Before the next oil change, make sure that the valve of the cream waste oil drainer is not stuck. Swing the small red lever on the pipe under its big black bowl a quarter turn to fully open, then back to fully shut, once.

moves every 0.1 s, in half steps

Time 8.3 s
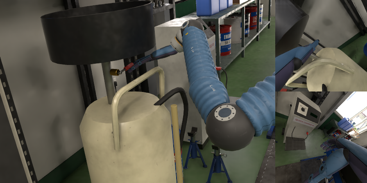C521 R692560645500600500478500597116t515473639i523611642m506611642r489611637e810558595 L509598530473596498593526472032t562380584i527339611m505328617r482342618e548589408

L481484490501504541500
L473480481499504540500m499500501r499495494
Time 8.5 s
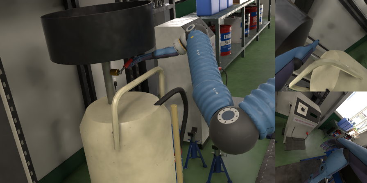C521 R692560645500600500478500597116t515473639i523611642m506611642r489611637e810558595 L506596529459591499587539471032t562380584i527339611m505328617r483344619e549590405

L453484459499504540500m498500501r499492492e536530437
R502502502 L435494435499502540500r497491490e551544420
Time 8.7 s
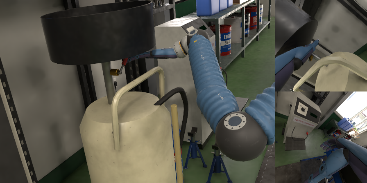C521 R692560645500600500478500597116t515473639i523611642m506611642r489611637e810558595 L500595524447584500580551469032t562380584i527339611m504327618r487340616e551592400

L425506419502498535500r494492491e562554416
L429514420503494527500r494494492e562554426
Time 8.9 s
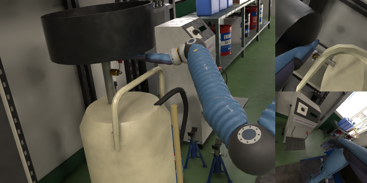C521 R692560645500600500478500597116t515473639i523611642m506611642r489611637e810558595 L492595516437577500574560469032t562380584i527339611m504328618r491335609e557596392

L455512447505494515500m500500499r490497496e545540453
L476504473m497501501r481499499
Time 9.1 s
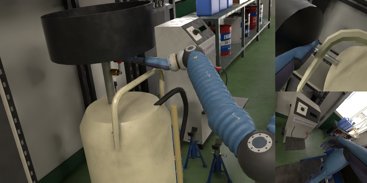C521 R693560646500600500478500598116t515473639i523611642m506611642r489611637e810558595 L489596513432573499569564466031t562380584i527339611m511329619r500335608e560599387

R498500502 L485500483m496499498r476498499
R496500499 Lm496498498r473499500
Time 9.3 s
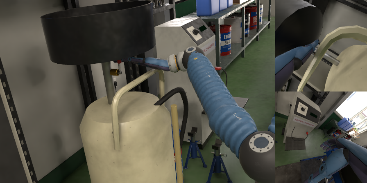C521 R692560645500600500478500597116t515473639i523611642m506611642r489611637e810558595 L489596512431572499568564464031t562380584i527339611m512330619r500334607e561598386

R498500500 Lm496498498r471500501
L494496497514490490500m492498498r468502502
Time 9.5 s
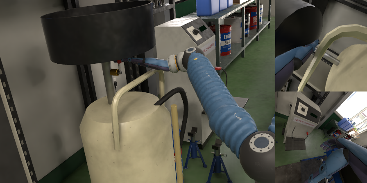C521 R692560645500600500478500597116t515473639i523611642m506611642r489611637e809558595 L488596512430572498567564464031t562380584i527339611m512329619r500334607e561598385

L506498511516492491500r466502501
L520500522518496489500m496498498r465503502
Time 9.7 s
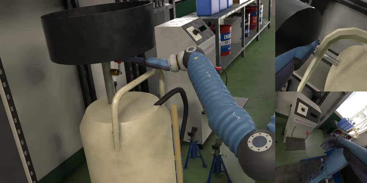C521 R692560645500600500478500597116t515473639i523611642m506611642r489611637e809558595 L490597514431573499568564464031t562380584i527339611m506328618r492335608e560598386

L534500525520500491500m496499499r468504502e513530508
L546500515526504493500r473505502e530542489
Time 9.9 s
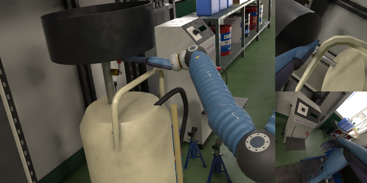C521 R691560645500600500478500597116t515473639i523611642m506611642r489611637e809558595 L493597517433574504568563464032t562380584i527339611m505328617r478335609e560598387

L551500497534508494500r480505503e559566468
L545500478538514493500r484504502e583578446
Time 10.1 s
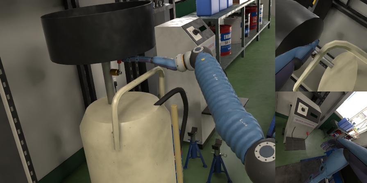C521 R692560645500600500478500597116t515473639i523611642m506611642r489611637e810558595 L499597516435575515568565467032t562380584i527339611m504328618r467338611e564602384

L532500459536518492500r485505502e597572428
L510502445530522491500r512499502e596548420
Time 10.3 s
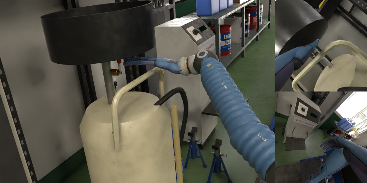C521 R692560645500600501478500597116t515473639i523611642m506611642r489611637e810558595 L502597511439574528567567469032t562380584i527339611m504328618r462341612e573609377

R499500504 L488500433521520494500r518497500e587520416
L468500429515518495500r516498500
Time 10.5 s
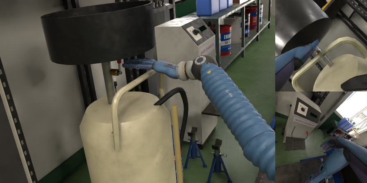C521 R692560645500600500478500598116t515473639i523611642m506611642r489611637e810558595 L500597505443573537567568468032t562380584i527339611m504328618r477339614e581611369

L453500434509514494500r507498497
R502504502 L440500448509512494500r502497496
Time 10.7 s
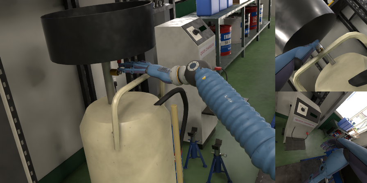C521 R692560645500600500478500597116t515473639i523611642m506611642r489611637e810558595 L494597498447574542567567467032t562380584i527339611m504328618r481340616e585608362

L433498465512514492500e503458464
L433496486514514490500r500497496e484452479
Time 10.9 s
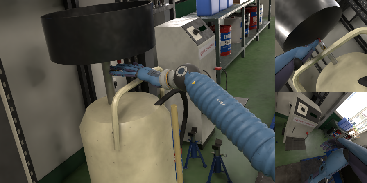C521 R692560645500600500478500597116t515473639i523611642m506611642r489611637e810558595 L489597496451573547567566467032t562380584i527339611m504328618r481340616e586604358

L439492509512512492500e468456498
R503500505 L466492541507514495500r500497496e461466513
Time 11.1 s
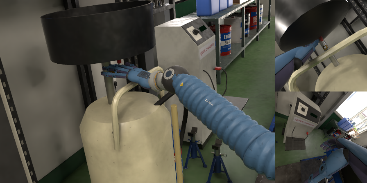C521 R692560645500600501478500597116t515473639i523611642m506611642r489611637e810558595 L482597496456573552568566466032t562380584i527339611m504328618r482341617e582599358

L511496571502520498500r500496496e458464517
L543496589500524500500
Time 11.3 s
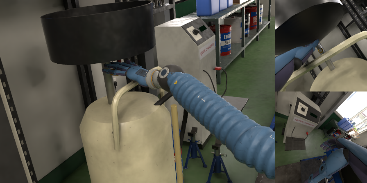C521 R692560645500600500478500597116t515473639i523611642m506611642r489611637e810558595 L484597506461573557565565461032t562380584i526339611m504328618r482338614e577595360

L550494593495526503500r500496495
L546496582489520504500r500498497
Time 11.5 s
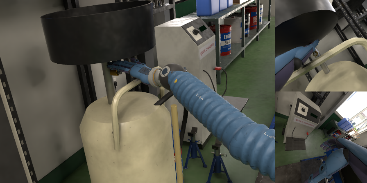C521 R691560644500600501477499597116t515473639i523611642m506611642r489611637e809558595 L487597510464571560564566460033t562380584i505337605m493327616r482337612e575594362

R501502504 L542500571476510508500i522502504m504500501r500500499
R508508512 L547506568463504512500i526504507r500501501
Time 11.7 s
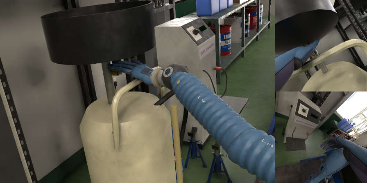C521 R690559644501600501477499597116t515473639i523611642m506611642r489611637e809558595 L488598512464571560568564465035t562380584i505332598m495328618r481337612e575600365

R508506512 L503494507498504502500i529505509
R510504510 L488496488502500500500i524509513m506500500e514496480
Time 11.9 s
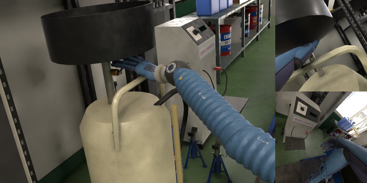C521 R693561647500600500479500598116t515473639i523611642m506611642r489612637e811558595 L490597516464569563569565467032t562380584i532338608m503328618r481337612e574602369

R495496493500498500500 L489508474i507506507m505500500
R486490489 L496502487i496501503
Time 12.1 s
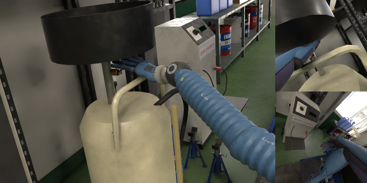C521 R695560646500600500478500598116t515473639i523611642m506611642r489612637e811558595 L491596517464570562569565467031t562380584i534340611m503328618r481337612e576604369

R481498492 L491508482i494500501m501500500
R488502500 L495502493494502501500i494500500
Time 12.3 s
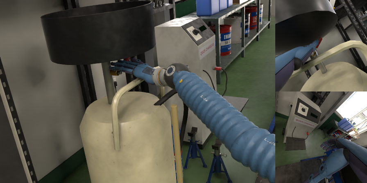C521 R691560644500600500477500597116t515473639i523611642m506611642r489612637e809558595 L489598513463571560568564465031t562380584i529340613m504328618r481337612e576602366

L503496507487506504500i497500499
L513496519479508506500
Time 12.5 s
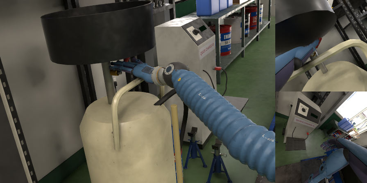C521 R691560645500600500478500597116t515473639i523611642m506611642r489612637e808558595 L489597513463573557566564461031t562380584i524340613m504328618r481337612e575599365

L518502522473506505500i501499498
R505502505 L524510525469502504500i504499498
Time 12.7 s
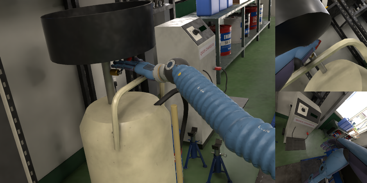C521 R691560645500600500478500597116t515473639i523611642m506611642r489612637e809558595 L490598514462577551565562455031t562380584i523340612m504328618r481337612e572593365

L527518521471492503500i505499498
L528524515476482500500i506499498e478488520
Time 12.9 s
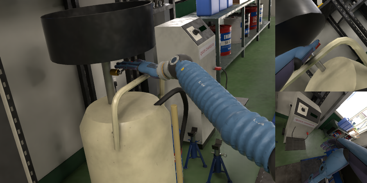C521 R691560645500600500478500597116t515473639i523611642m506611642r489612637e809558595 L492599515460580544565559452031t562380584i524339612m504328618r481337612e569590367

L523522510478478500500i506499497e478488522
L519516506477478502500i505499497
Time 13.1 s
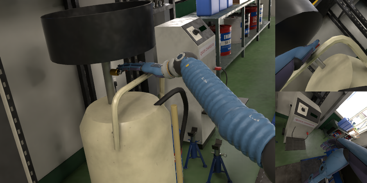C521 R691560645500600500478500597116t515473639i523611642m506611642r489612637e809558595 L495602515455583533569556454034t562380584i526336607m504327617r482337612e567590369

R502500502 L513512505484486501500i505500498m500500499
L508510503490496498500i505501500r499500500
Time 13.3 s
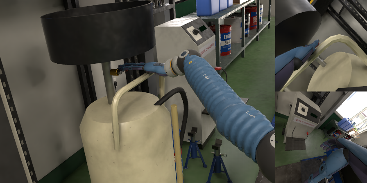C521 R691560645500600500478500597116t515473639i523611642m506611642r489612637e809558595 L495602515453584528571555455035t562380584i527334605m504326615r482336611e565589371

Li505501499m500502502
Li505501499
R502500502 Li505500498r499501501
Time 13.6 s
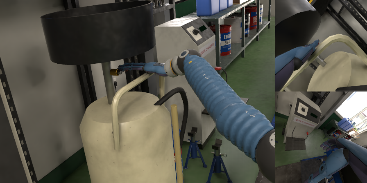C521 R691560645500600500478500597116t515473639i523611642m506611642r489612637e809558595 L495602515454584528571554455035t562380584i527333604m504326615r482336611e564588371

L509498504494498497500i505500498m500503504
L520482502493492495500i505500498
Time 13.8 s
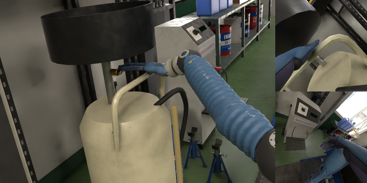C521 R691560645500600500478500597116t515473639i523611642m506611642r489612637e809558595 L496602515454584527571554455035t562380584i529333603m504326615r482336611e564588372

L535470500491488494500i503500497m500504505r499502502
L547464497491486494500r500501501e488486508
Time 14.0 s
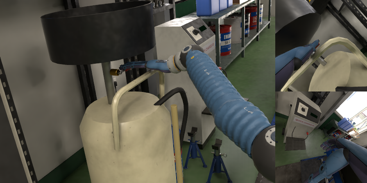C521 R691560645500600500478500597116t515473639i523611642m506611642r489612637e809558595 L499600514454586523574551457034t562380584i532334604m504329618r481337612e563587373

L560468495494484497500i496502503m501500500e493492505
L572478493496484501500i495505508m500499498e498498502
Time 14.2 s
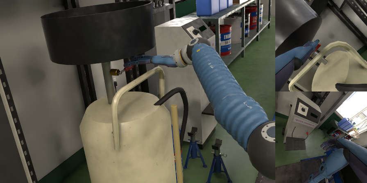C521 R691560645500600500478500597116t515473639i523611642m506611642r489612637e809558595 L505596513454587519577550460033t562380584i531333602m504329619r481338613e561585374

L585486489496482501500e500504500
L596488487496482501500m500499499e500504502
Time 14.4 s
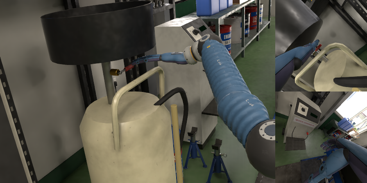C521 R691560645500600500478500597116t515473639i523611642m506611642r489612637e809558595 L513595511452587515579550465031t562380584i527338610m504329618r481338612e561585375

L602488486498482502500i500501501e497500508
L606488487496482499500e490496512
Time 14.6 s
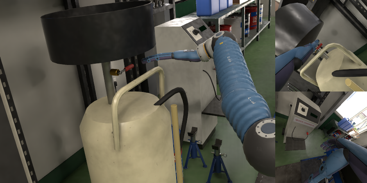C521 R691560645500600500478500597116t515473639i523611642m506611642r489612637e809558595 L524594509451586512581550470032t562380584i527339610m504328617r481338612e559585376

L583492491496486499500e490494512
L543492498
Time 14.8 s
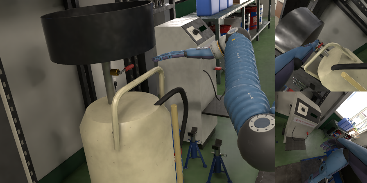C521 R691560645500600500478500597116t515473639i523611642m506611642r489612637e809558595 L533593508450586509582550473031t562380584i527339611m504328618r481338612e557583379

hold
hold
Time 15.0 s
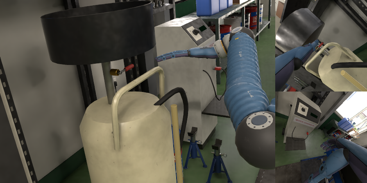C521 R691560645500600500478500597116t515473639i523611642m506611642r489612637e809558595 L535593507450586508583550474031t562380584i527339611m504328618r481338612e557583380

hold
hold
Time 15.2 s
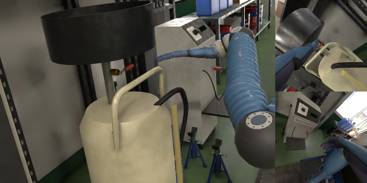C521 R691560645500600500478500597116t515473639i523611642m506611642r489612637e809558595 L534593507450587508583550474031t562380584i527339611m504328618r481338612e557582380

hold
hold
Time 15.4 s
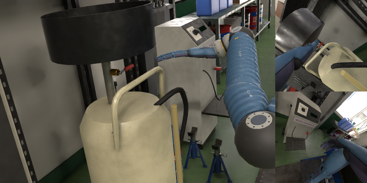C521 R691560645500600500478500597116t515473639i523611642m506611642r489612637e809558595 L534593507451587508583550474031t562380584i527339611m504328618r481338612e557582380

hold
hold
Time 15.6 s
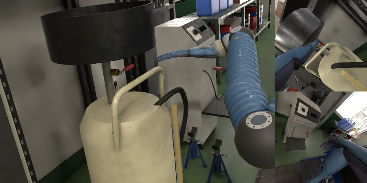C521 R691560645500600500478500597116t515473639i523611642m506611642r489612637e809558595 L534593507451587508583550474031t562380584i527339611m504328618r481338612e557582380

hold
hold
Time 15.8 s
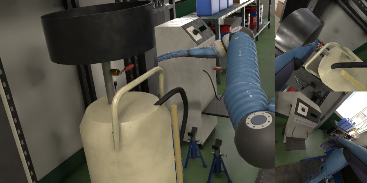C521 R691560645500600500478500597116t515473639i523611642m506611642r489612637e809558595 L534593507451587508583550474031t562380584i527339611m504328618r481338612e557582380

hold
hold
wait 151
done
